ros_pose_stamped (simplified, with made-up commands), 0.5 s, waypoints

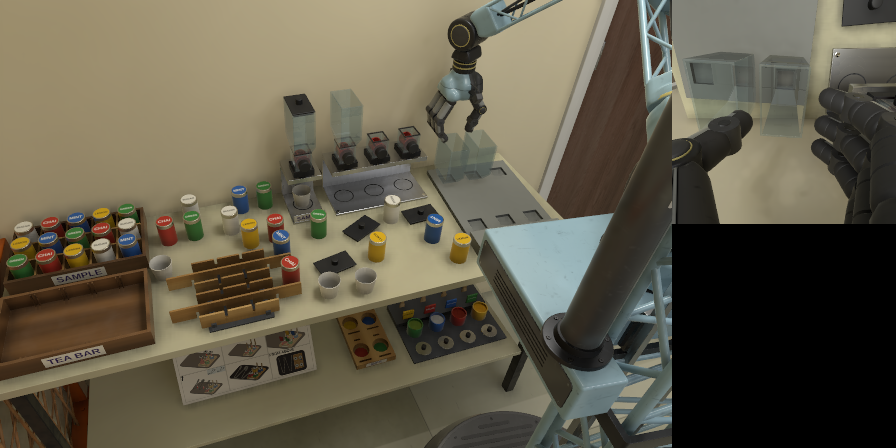R 798 14 191, 0 -3 -100, -5 100 -3, 64, tips 0 -45 176, 30 43 178, 0 42 178, -30 43 178. Base. Camera -402 600 962, 73 -15 -66, -19 -98 1
pose: {position: {x: 0.7980, y: 0.0135, z: 0.1909}, orientation: {x: 0.025, y: -1.000, z: 0.017, w: 0.001}}
gripper: {position: 0.0639}
thumb: {thumb_x: 0.0000, thumb_y: -0.0448, thumb_z: 0.1761}
index: {index_x: 0.0303, index_y: 0.0425, index_z: 0.1783}
middle: {middle_x: 0.0000, middle_y: 0.0425, middle_z: 0.1781}
ring: {ring_x: -0.0303, ring_y: 0.0430, ring_z: 0.1784}
base: {forward: 0.0000, left: 0.0000, turn_left: 0.000}

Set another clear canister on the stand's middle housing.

pose: {position: {x: 0.7934, y: 0.0097, z: 0.1521}, orientation: {x: 0.020, y: -1.000, z: 0.017, w: 0.001}}
gripper: {position: 0.0641}
thumb: {thumb_x: 0.0000, thumb_y: -0.0454, thumb_z: 0.1761}
index: {index_x: 0.0303, index_y: 0.0425, index_z: 0.1782}
middle: {middle_x: 0.0000, middle_y: 0.0424, middle_z: 0.1781}
ring: {ring_x: -0.0303, ring_y: 0.0431, ring_z: 0.1783}
base: {forward: 0.0002, left: 0.0000, turn_left: 0.000}
